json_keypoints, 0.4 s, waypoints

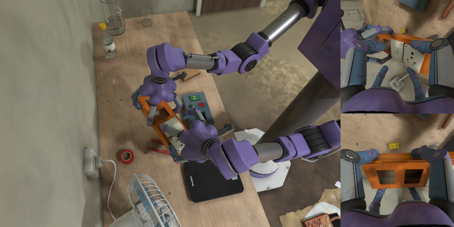R 751 -176 170, 13 2 -99, 57 82 9, 127, tips 0 -78 179, 69 -9 179, -7 69 179, -68 9 178. L 719 -21 227, 17 -72 -67, -75 35 -56, 98, tips 0 62 179, 56 0 178, 0 -56 178, -62 -2 179. Camera 884 283 947, -20 -46 -86, -92 39 0
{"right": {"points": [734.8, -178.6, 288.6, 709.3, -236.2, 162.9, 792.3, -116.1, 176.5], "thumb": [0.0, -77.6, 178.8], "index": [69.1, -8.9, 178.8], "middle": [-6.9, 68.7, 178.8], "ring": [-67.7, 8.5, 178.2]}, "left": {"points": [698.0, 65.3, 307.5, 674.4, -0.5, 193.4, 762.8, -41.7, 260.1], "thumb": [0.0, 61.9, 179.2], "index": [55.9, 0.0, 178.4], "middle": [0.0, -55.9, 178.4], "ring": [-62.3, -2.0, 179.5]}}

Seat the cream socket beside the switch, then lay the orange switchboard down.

{"right": {"points": [735.1, -179.7, 289.9, 713.7, -229.5, 164.4, 788.1, -122.2, 177.7], "thumb": [-2.0, -59.5, 177.8], "index": [39.8, 18.9, 171.7], "middle": [19.6, 41.7, 171.7], "ring": [-40.8, -19.5, 172.2]}, "left": {"points": [697.8, 65.2, 307.6, 672.4, 0.2, 192.1, 764.4, -42.7, 261.6], "thumb": [0.0, 65.6, 179.3], "index": [59.4, 0.0, 178.4], "middle": [0.0, -59.4, 178.4], "ring": [-65.6, -1.8, 179.6]}}
